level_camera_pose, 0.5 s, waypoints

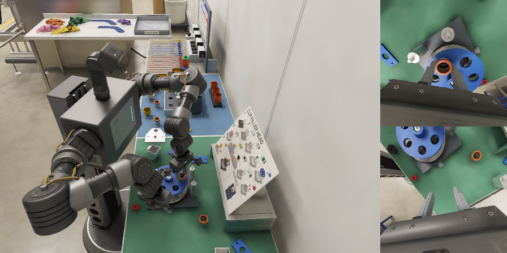R -93 851 558, 8 97 25, 95 0 -30, 46. L -12 944 782, 0 100 0, -65 0 -76, 38. Base. Camera 1869, 2 64 77, 100 -3 0
R477713389508597525595500470046 L497736446500600500435500424038 B500500500

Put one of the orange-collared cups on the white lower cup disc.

L497739446500600500435500424028
